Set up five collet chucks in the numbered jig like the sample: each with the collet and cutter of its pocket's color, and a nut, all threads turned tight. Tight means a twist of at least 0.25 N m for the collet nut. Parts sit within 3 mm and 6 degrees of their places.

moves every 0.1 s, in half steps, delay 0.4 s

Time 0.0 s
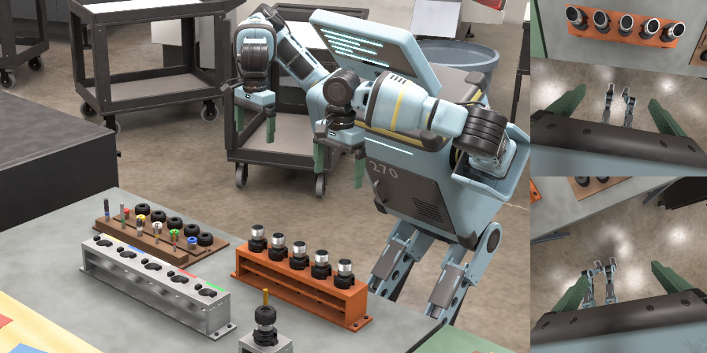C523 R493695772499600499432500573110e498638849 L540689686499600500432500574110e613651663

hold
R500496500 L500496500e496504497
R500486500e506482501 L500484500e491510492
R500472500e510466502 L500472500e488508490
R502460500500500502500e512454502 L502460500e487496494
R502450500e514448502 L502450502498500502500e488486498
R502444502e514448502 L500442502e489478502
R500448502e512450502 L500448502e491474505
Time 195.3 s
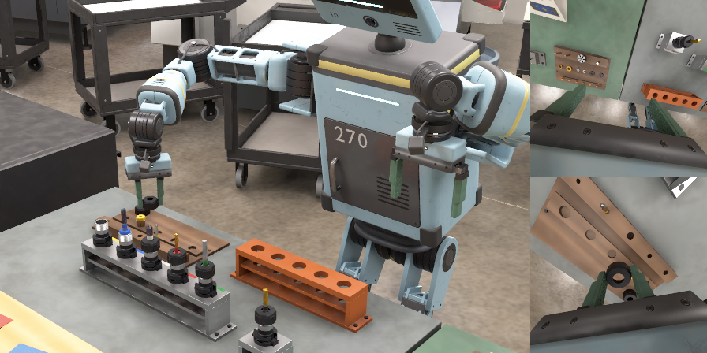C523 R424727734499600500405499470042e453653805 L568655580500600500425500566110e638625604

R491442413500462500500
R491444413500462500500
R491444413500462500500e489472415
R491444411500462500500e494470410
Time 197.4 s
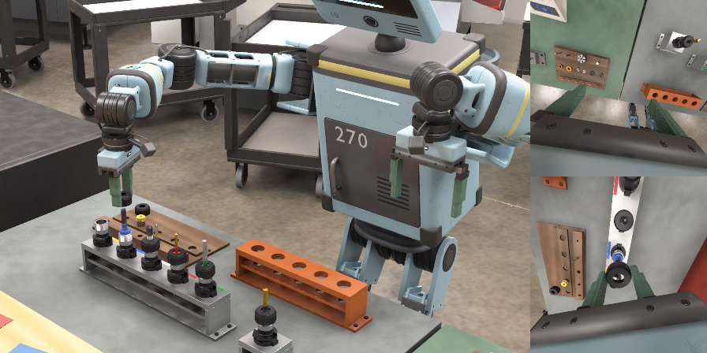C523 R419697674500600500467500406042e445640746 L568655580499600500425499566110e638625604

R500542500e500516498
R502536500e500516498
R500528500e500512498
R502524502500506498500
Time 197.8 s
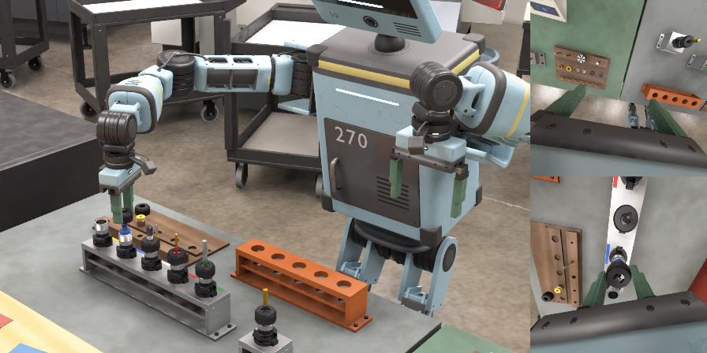C523 R418708674500600500468500405042e444644746 L568655580500600500425500566110e638625603

R500510500498532500500
R500502500500562500500
R500502500500576500500
R500502500500578500500e501494496
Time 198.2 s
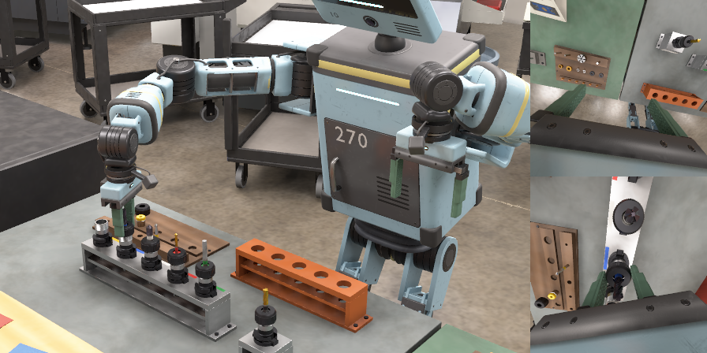C523 R419716674500600500467500406042e444648746 L568655580500600500425500566110e638625603

R498502500500578498500
R498502500500572500500
R500502500500546500500
hold
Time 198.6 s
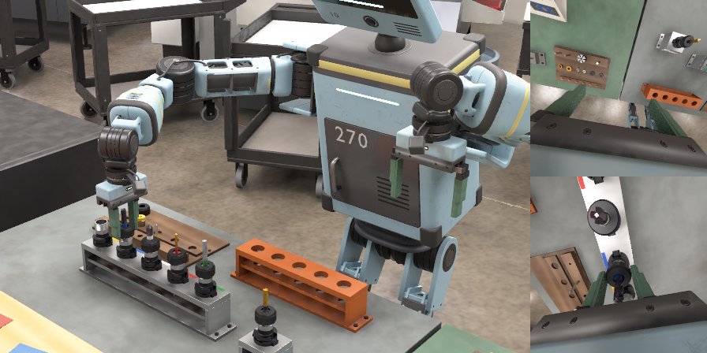C523 R419716674500600499429499429042e444649746 L568655581499600500425499566110e638625603

hold
hold
R498504500500500500510
hold
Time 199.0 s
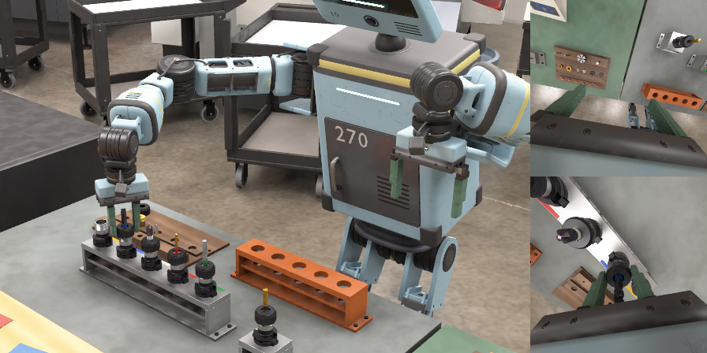C523 R419716674500600499407500464042e444648746 L568655580500600500425499566110e638625604

R500502500
hold
R500498500
R494504497
R493508493
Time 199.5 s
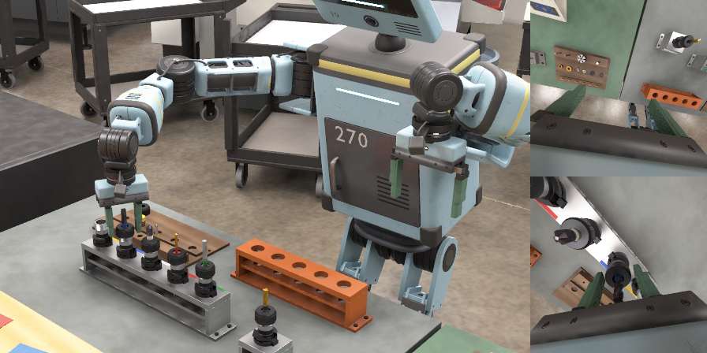C523 R418717674500600499407500465052e444648746 L568655580500600500425500566110e638625604

R498508477
R505502462
R493500456500500500500
R475500459
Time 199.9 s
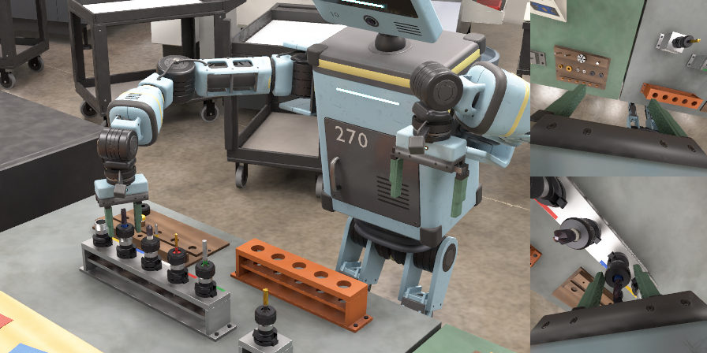C523 R418717674500600499407500464052e444648745 L568655581499600500425500566110e638625604

R460500473
R454500486
R459500505
R464500522e498498502
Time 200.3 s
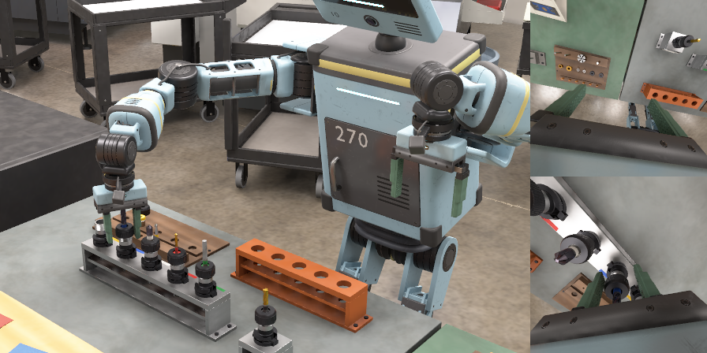C523 R418718668501600499407501464052e446650738 L569655581499600500425500566110e638625604

R469502537e490492525
R478502547
R493500552
R506500548
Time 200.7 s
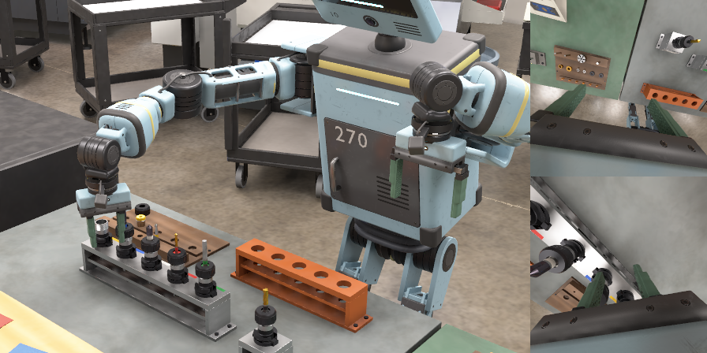C523 R410718664502600499407501464052e449652729 L568655580500600500425500566110e638625604

R524502539
R540502527
R549502511
R550500495
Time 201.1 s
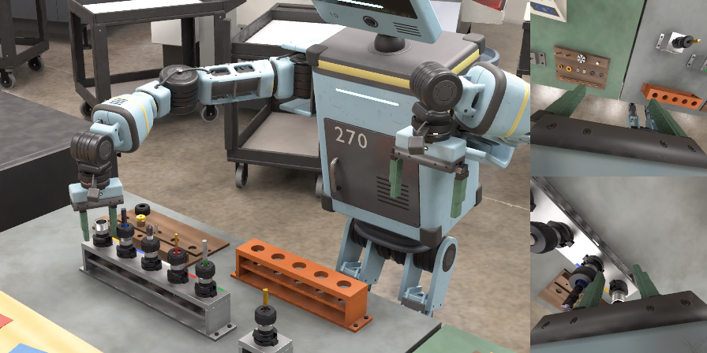C523 R405718672501600498406500465051e446651737 L568655580499600500425499566110e638625603

R541500475
R532500457
R523502449
R511500449e512498453
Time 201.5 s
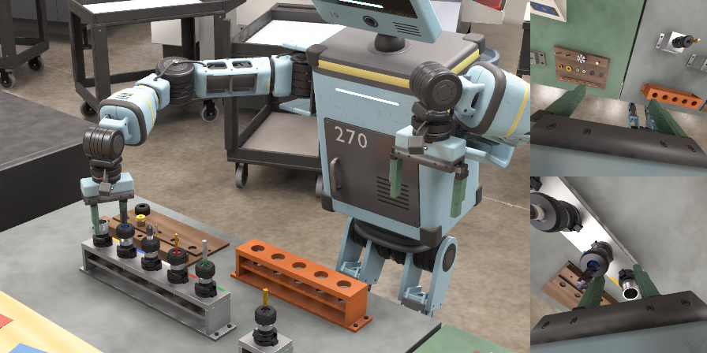C523 R411718679500600499407500464051e444649747 L568655581499600500425500566110e638625603

R493500456
R476500461
R460500473
R454500486
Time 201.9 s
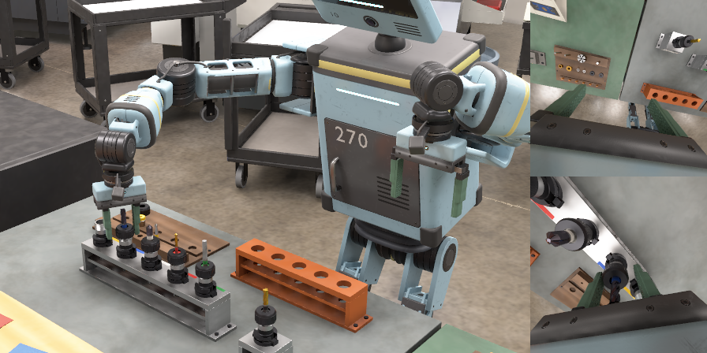C523 R418718672501600500407501464052e445649743 L569655581499600500425500566110e638625603

R459500505
R464500522
R469502537
R480502547
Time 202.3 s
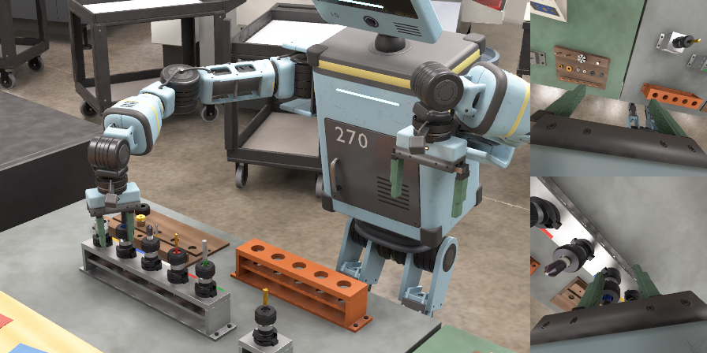C523 R414718664501600499407501464052e448651732 L569655580499600500425500566110e638625603

R493502550
R506500546e482484556
R524500537
R540500527
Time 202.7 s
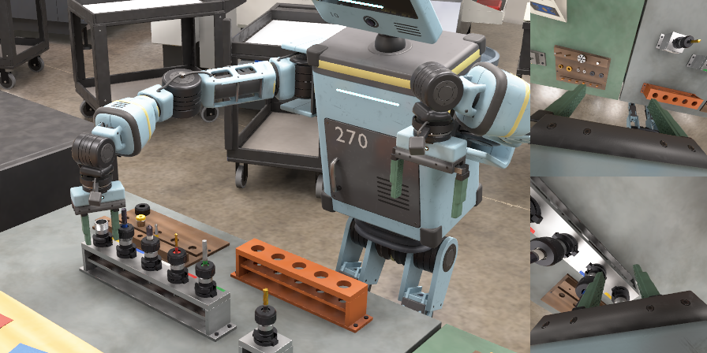C523 R406718667501600499407500464051e448652731 L568655580499600500425499566110e638625603

R549500511
R548500494
R541500475
R532500457
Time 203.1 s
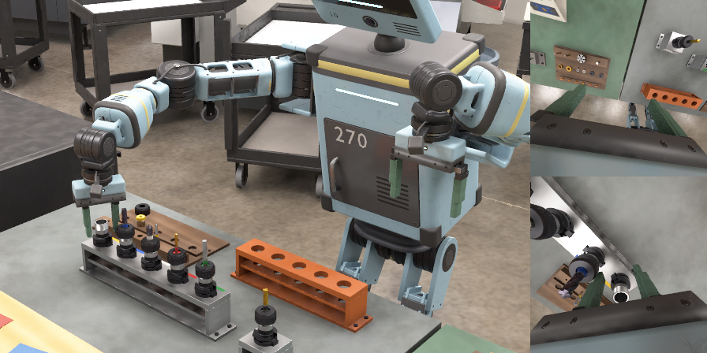C523 R406718677500600499406500465051e445650743 L568655581499600500425499566110e638625603

R523500449
R511500449
R494500454
R476500461
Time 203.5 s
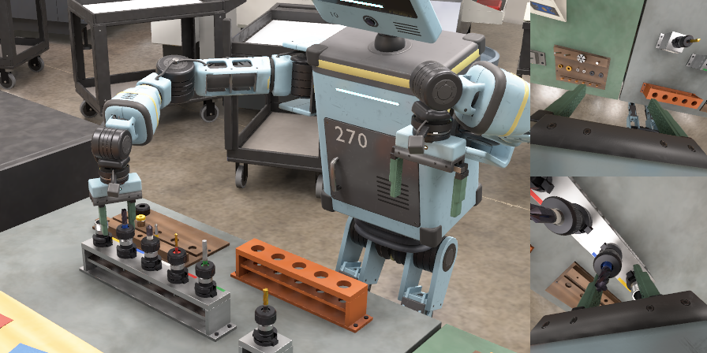C523 R415718678500600500407500464052e444649747 L568655581499600500425500566110e638625603

R460500473
R454500486
R457500505
R464500522
